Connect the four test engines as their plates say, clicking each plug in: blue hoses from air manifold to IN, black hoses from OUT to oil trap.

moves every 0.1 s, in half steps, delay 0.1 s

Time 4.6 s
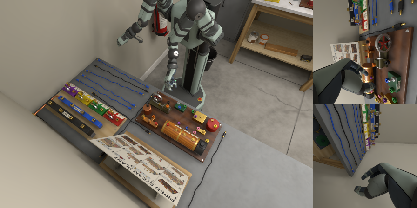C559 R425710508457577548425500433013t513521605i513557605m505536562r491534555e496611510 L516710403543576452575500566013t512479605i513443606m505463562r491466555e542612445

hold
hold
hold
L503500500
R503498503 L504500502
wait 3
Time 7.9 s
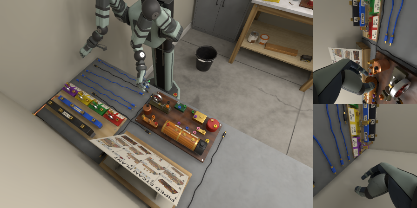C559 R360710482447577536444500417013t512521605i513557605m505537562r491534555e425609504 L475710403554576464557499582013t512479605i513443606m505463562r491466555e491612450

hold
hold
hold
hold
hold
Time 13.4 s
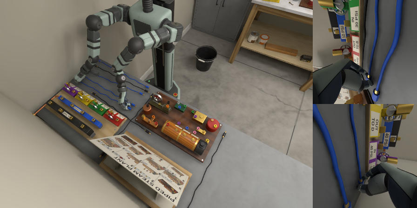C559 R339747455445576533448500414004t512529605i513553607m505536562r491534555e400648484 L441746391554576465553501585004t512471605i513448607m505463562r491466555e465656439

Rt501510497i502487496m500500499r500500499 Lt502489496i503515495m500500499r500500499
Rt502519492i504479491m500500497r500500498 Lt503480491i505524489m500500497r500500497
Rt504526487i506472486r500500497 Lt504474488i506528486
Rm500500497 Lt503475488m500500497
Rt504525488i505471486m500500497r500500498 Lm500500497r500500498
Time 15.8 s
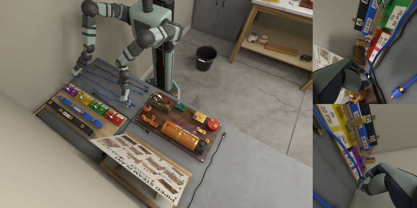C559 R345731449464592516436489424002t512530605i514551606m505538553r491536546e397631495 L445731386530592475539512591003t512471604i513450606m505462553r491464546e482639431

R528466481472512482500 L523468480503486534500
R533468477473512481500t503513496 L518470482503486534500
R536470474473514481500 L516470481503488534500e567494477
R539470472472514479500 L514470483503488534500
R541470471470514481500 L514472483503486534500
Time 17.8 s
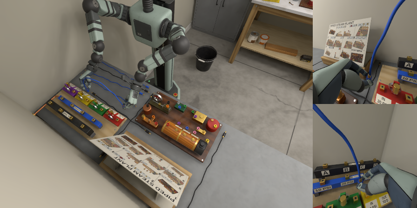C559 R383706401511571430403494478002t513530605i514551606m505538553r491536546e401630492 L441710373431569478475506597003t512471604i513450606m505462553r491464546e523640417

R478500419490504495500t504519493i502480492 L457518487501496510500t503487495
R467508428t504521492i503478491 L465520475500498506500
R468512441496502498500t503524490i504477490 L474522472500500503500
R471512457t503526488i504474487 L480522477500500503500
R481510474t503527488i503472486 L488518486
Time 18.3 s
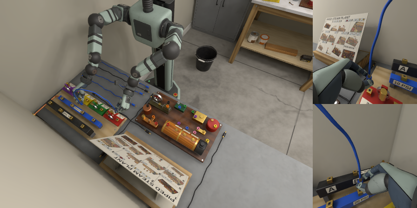C559 R377707379512566426402497482001t515530605i515551606m505538553r491536546e405646482 L430716367427564476471504596003t513471604i513450606m505462552r491464546e512646416

R489508491t502520492i502479491 L495512494
R496504501t501513496i501486495 L500506500
R498500504
hold
Rt501515495
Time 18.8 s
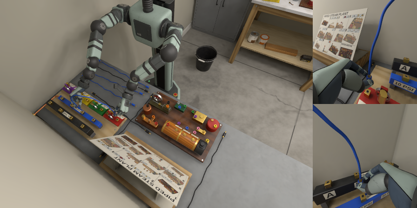C559 R374710374512565425402497482002t514529605i513550606m505538553r491536546e406653479 L428719365426563476471503596003t514471604i513450606m505462552r491464546e510649415

Lt500487496
hold
hold
R498498507 L498498504
L497498505
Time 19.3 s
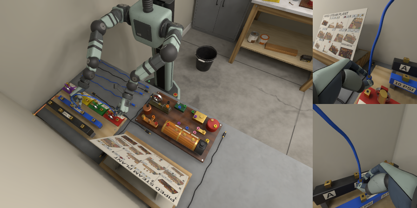C559 R374710374512565425402497482002t514529605i513550606m505538553r491536546e406653479 L428719365426563476471503596003t513472604i513450606m505462552r491464546e510649415

hold
hold
hold
R497522505500500503500 L503518497
R492544507500500506500 L503538492
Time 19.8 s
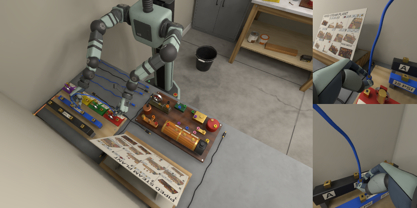C559 R374710375512565425402497482002t514529605i513550606m505538553r491536546e406653479 L428719365426563476471503596003t513472604i513450606m505462552r491464546e509649415

R494540505500500506500 L502538493
R498522504 L502524499
R501508504500500503500
hold
Rt500515495
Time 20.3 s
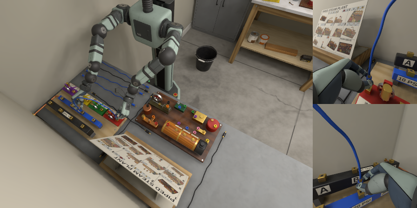C559 R372718375509566425402493482002t514529605i513550606m505538553r491536546e406658478 L428727363426563476471503596003t513472604i513450606m505462552r491464546e508654414

L500498503
hold
hold
hold
L498500504
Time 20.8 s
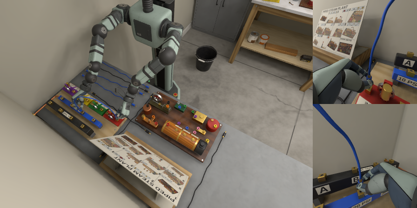C559 R373718375509566425402493482002t513529605i513550606m505538553r491536546e406659478 L429727364426563476471503596003t513472604i513450606m505462552r491464546e508654414

R501498504 L497502503
R500506503 L498508501
R500514503 L498514501
R501510504 L500510503
Lt501485495i502514495
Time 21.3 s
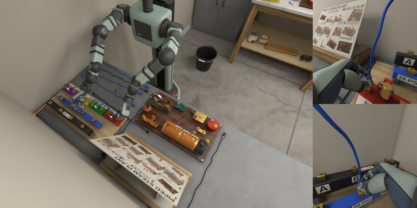C559 R373719375509566425402493482002t513529605i513550606m505538553r491536546e406660478 L428729363426563476471503596003t513472604i513450606m505462552r491464546e507655414

Rt500517494i503483494 Lt501482494i503517494
Rt500515495i503485495 Lt502480493i504519492
Rt500517494i503483494 Lt502478491i504522490
Rt500520492i503481492 Lt502477490i505525488
R500502503t501522491i503478491 Lt502474488i505527487
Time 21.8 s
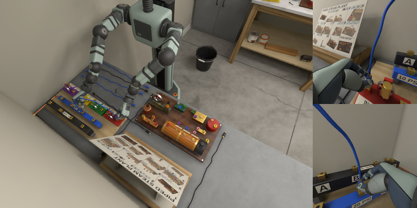C559 R373720375509566425402493482002t513529605i514550606m505538553r491536546e406660478 L428729364426563475471504596002t513470604i513450606m505462552r491464546e507655414

Rt501524489i504476489
Rt502526488i505474488 Lt502475489
Rt502527487i505473486
R498506504t502526488 L500506503
R500514503 L498512501
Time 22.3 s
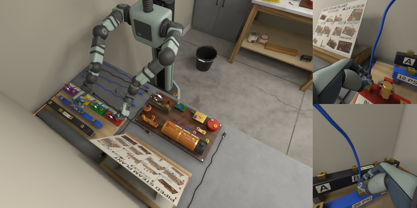C559 R373720375509566425402493482001t513530605i513550606m505538553r491536546e406661477 L428729364426563476471503596002t514470604i514450606m505462552r491464546e507655414

R500522503 L498518501
R501530502 L496522501
R501534502 L496524501
R501528502
R501522502t498526488i505473487 L498516501503500497500
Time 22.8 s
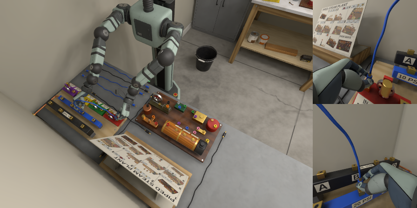C559 R373721375508565424402492483001t516530605i513550606m505538553r491536546e407664477 L428730363426562475471504596002t515470604i514450606m505462552r491464546e506657414

R503512503 L500512503
R504504505 L501508504
hold
hold
hold
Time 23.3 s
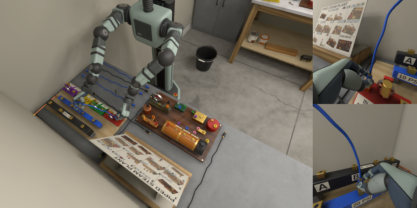C559 R373721375509565425402493482001t515531605i514550606m505538553r491536546e406662477 L428730363426562475471503596002t515470604i514450606m505462552r491464546e506657414

R501506504
Rt498522490i504476489 Lt499479491i503523489
R501502504t499510497i501489497 L500506503t499491497i501510497
R501498504t501500500i501500500 L500500503t500501500i499500500
R500490503498500491500t501499500i501501500 L497492503i500499500e504504499
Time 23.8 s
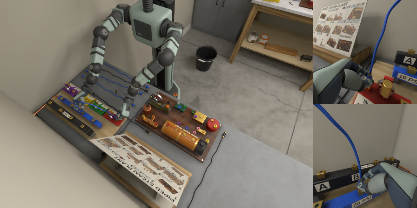C559 R373721375509566425402493482002t514530605i513551606m505538553r491536546e406662477 L428730363426563475471503596002t515471604i514450606m505462552r491464546e506656414

R500482503491500484500 L496482501e503498500
R498476504491500487500t500499500i499500500 L497476503t501500500i500500499
R500478506t500498500i499501500 L498472504t501502500i500498500
Rt499495499i499505499m500500502r500499502 L501484504t500506499i499494499m500501502r500501502
R501496504t499495500i500504499m500499504r500498505 L501494502t499505500i499495500m500501504r500502505
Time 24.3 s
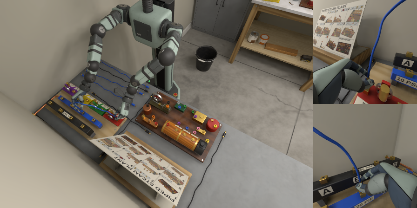C559 R373717375514562422402500482005t515528605i513553607m505538553r491536546e403658479 L427726363426563476471503596005t515473605i514448606m505462552r491464546e508654414

Ri500502499m500497505r500498506 Lt498503500i499498499m500500505r500502506
Rt499498500m500500504r500499505 L498500501m500500505r500502505
Rm500500504r500500504 Lr500501504
Rm500500504r500500503 Lr500500503
Rt499504500i499498500m500500504 L501496504t500497500i500502500m500501504
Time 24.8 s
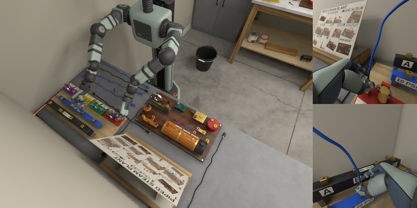C559 R373717375514562423402500482011t513523605i513556605m505537558r491534553e403658479 L427726363426563476471503596012t513477604i513444605m505463559r491467553e507654414

R501498504t500505500i500496500 L503496503t499495500i500504500
Rt500505500i500495500 L504496502i500504500
Rt500505500i501495500 Lt499495500i500504500
Rt499505500i500495500 Lt500496500i500504500
Rt499505500i500495500 Lt500496500i500505500
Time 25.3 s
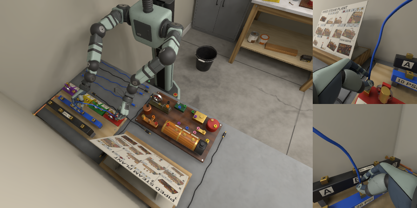C559 R373717375514562422402500482003t513528605i513551605m505536562r491534555e403658479 L428725363426563476471503596004t512473605i513448605m505464562r491466555e508654414

R501500504t500505500i501495500 L501500504t500495500i500505500
R500504503t500505500i500498500 L501502504t500495500i501505500
R498508504t501507498i501493498 L503506503i500501500
R498516504t501514495i502485495m500500498r500500498 L501512502t500493497i501508497m500500499
R498524504t502521491i504478491m500500497 L501516502t501485494i503516494m500500498r500500498
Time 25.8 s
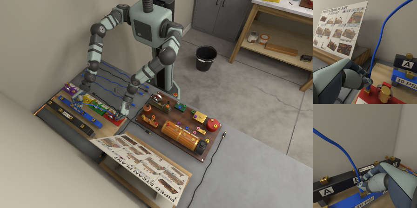C559 R373717375514561422402500482000t513533605i513548606m505537562r491534555e403659479 L428726363426563476471503596000t513468605i513452606m505464563r491466555e508654414

R500530503r500500497 L501518502t501480492i504522491m500500497
R500534503504500499500m500500497 L500520500m500500497r500500498
Rr500500498 Lt500480492m500500497r500500498
Rm500500497r500500498 Lm500500497r500500498
R501532502r500500498 L500520500r500500498
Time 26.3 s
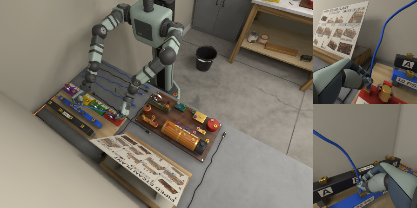C559 R372718375513560421401499483000t514532605i514546606m505537558r491534552e404661479 L428726363425562475471503596000t514468605i514453606m505464559r491466553e507655414

Lm500500497r500500498
Rm500500498r500501498
Lm500500497r500499498
hold
Rm500501498r500501498
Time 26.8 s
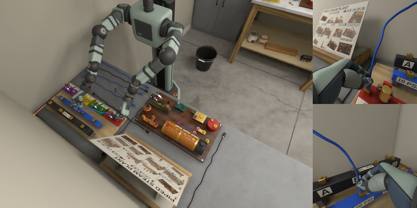C559 R372719375513560421401499483000t517533605i514546606m505537555r491535549e404662478 L428727363425562475471504596000t514468605i514454606m506464555r491466550e507655414

Lm500499499r500499498
hold
hold
L504524505
R504530502 L507530508
L508534506
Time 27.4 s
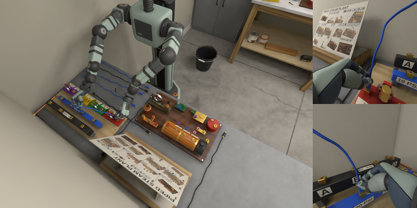C559 R372719375513560421401499483000t517533605i514546606m505538553r491536547e404662478 L428727363425561475471504596000t514468605i514454606m506463553r491464547e507655414

R504530502 L508536503
hold
R504532502 L504532505
R507540505 L497526503
R508550509 L493516498
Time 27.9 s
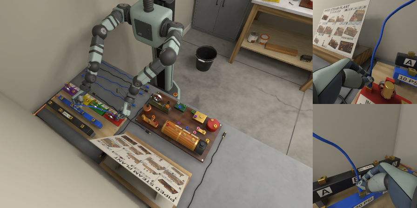C559 R372719375513560421401499483000t517533605i514546606m505538553r491536547e403662478 L429729364425561474471504595000t518467605i514454606m506463553r491464547e508656414

R509556511t497520492i503481492 L490512495
R509558511t496514495i502487495 L491508492
R511550507t496509497i501492497m500500502r500500501 L491506492
Rt495509497m500499503r500499503
R510538502 L493506495
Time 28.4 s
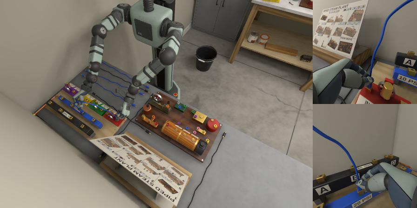C559 R372720377512559420401498484000t518534605i515546606m505538553r491536547e403662479 L429728364426563475471503596000t517467605i514454606m506463553r491464547e507656414

R509522498 L496504498
R503500492m500500502r500500502 L497502500
R502490493 L500500503
R502488493
hold
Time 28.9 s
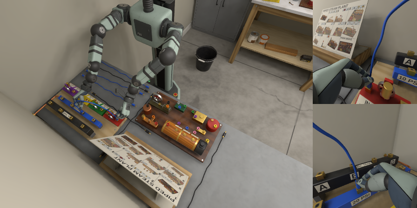C559 R372721377513562423401500483000t520536604i514546606m505537557r491535551e402660479 L429728364426563476471503596000t517467605i514454606m506463553r491464547e508655414

hold
hold
Lt498482493i504518492
Lt498480492i504520491
hold
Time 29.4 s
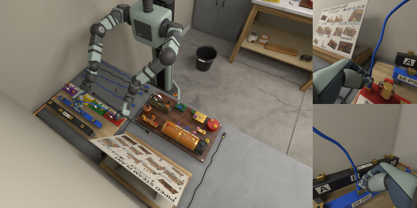C559 R372720377514562423401500483000t515536604i514545606m505537558r491535551e402659479 L429728364426563476471503596000t517467605i513454606m506463553r491464547e508655414

Rt498505498i501493498
Rt498498499i500499499m500500502r500499502
Rt497490500i499507499m500500504r500499503
Rt498487501i499510500m500500504r500499504
Rt498488501i499511500m500500502
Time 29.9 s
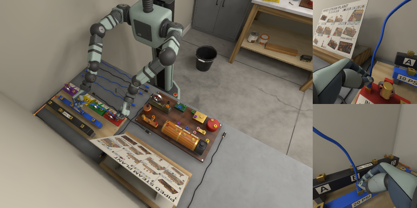C559 R372720376514562423401500483000t514534604i514546605m505537560r491534553e403659479 L429728364426563476471503596000t517467605i513454606m506463553r491464547e508655414

Rt499494500i499509500m500500501
Ri499505500
Ri500501500
R498496504i500498500
R498492501i500498500
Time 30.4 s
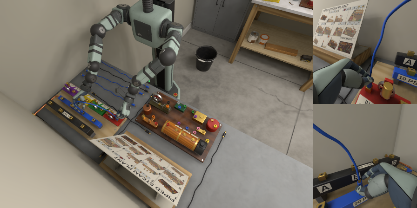C559 R373720376514562423402500482011t512523604i512558605m506537562r491534556e403659479 L429728364426563476471503596000t517467605i513454606m506463553r491464547e508655414

R500490500
R500486497
R500486497
hold
hold
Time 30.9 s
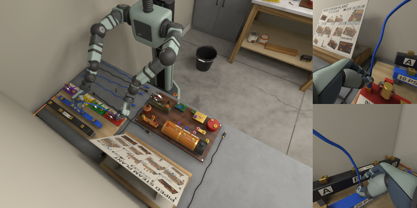C559 R373718375514562423402500483011t512523604i513556605m506537562r491534556e403659479 L429728364426563476471503596000t517467605i513454606m506463553r491464547e508655414

hold
hold
hold
R501500502
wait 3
Rt500498500i500501500 Lt498482492i504519492
Lt497493496i502508496m500500503r500501503
Ri500501500 Lt496506499i500495499m500501508r500500505
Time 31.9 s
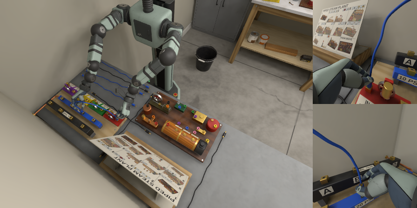C559 R373718375514562423402500483012t512522604i513557605m506537562r491534556e404659479 L429728364426563476471503596000t517467605i513454606m506463553r491464547e508655414

Lt496512500i499489500m500501505r500502508
Lt496512500i499488500m500500503
Lm500500502
Lt499503500i500497500
hold
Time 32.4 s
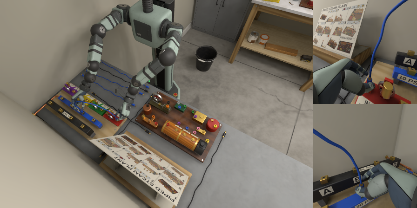C559 R373718375514562423402500483013t512521604i513557605m506537562r491534556e404659479 L429728364426563476471503596014t513480604i513442605m506464560r491466556e508655414

R500498506 L501496504i500501500m500500502
R499496508 L502494506
R500490513 L507488508
R503482521 L513482512
R505472530 L520474517499500498500
R503458537501500502500 L524470522
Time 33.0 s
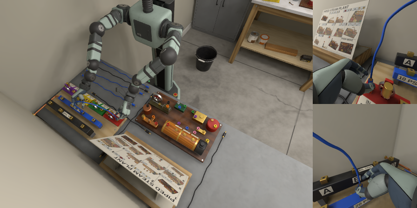C559 R373716377514562423402500483013t512521604i513557605m506537562r491534556e402655480 L430726365426563476471503596014t512480605i513442605m506464562r491466556e510653414

R502444543505498503500 L524468525499502496500
R505432546508496503500 L521470521499504490500
R507418544511494507500 L514474520498506486500
R505410543513494510500 L508480519497508484500
R504404544516494510500 L506484519497508481500
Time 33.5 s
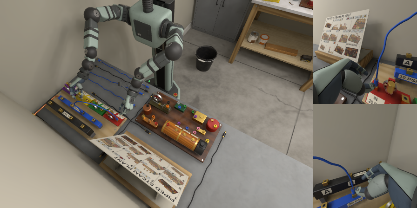C559 R375700387514566426402498480013t512521604i513557605m506537562r491534556e400637489 L436719370430568477474506596014t512480605i513442605m506464562r491466556e516646416

R505402546515494508500 L507484518497506481500
R504406544516494510500 L504482517497508481500
R502416546518492511500 L506482519499508480500
R498436549520492511500 L506482519499508477500
R490456553523490515500 L506480519496510474500
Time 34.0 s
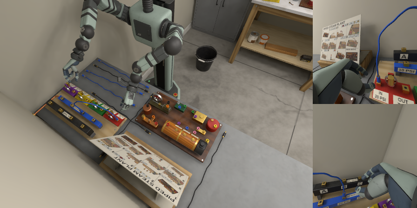C559 R376676399511578438404492473013t512521604i513557605m506537562r491534556e404619501 L438715374441578480482512598014t512480605i513442605m506464562r491466556e515640418

R486478557524488516500 L505480522495512473500
R481496558526488518500 L505480522495512470500
R478510561528488518500 L505482522497514469500
R477518559530488519500 L505484522497514469500
R477526559530488519500 L507490520497514469500
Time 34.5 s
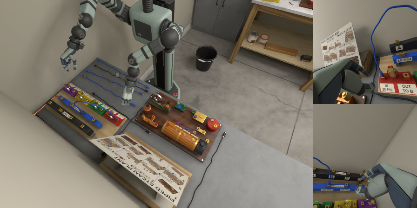C559 R372672414504591459409486460013t512521604i513557605m506537562r491534556e407611510 L440711380462591482497518598014t512480605i513442605m506464562r491466556e510632423

R477538559528488518500 L505500522495514467500e469490513
R476552558528488518500 L504510523495512467500e464498510
R473564555528488518500 L501520523495514467500
R473570552528488518500 L501524523495514467500
R476572552528488518500 L503526521495514467500
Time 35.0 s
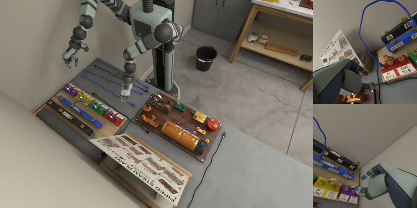C559 R365684430491598485417484446013t512521604i513557605m506537562r491534556e407609512 L442712385488598481516520597014t512480605i513442605m506464562r491466556e502629427

R476574555527488519500 L504528523497514466500
R476574555527488519500 L504528523497514466500
R475574553528488518500 L504528523495514467500
R476576555528488518500 L502528524494514466500
R475574553527488519500 L502528524495514467500
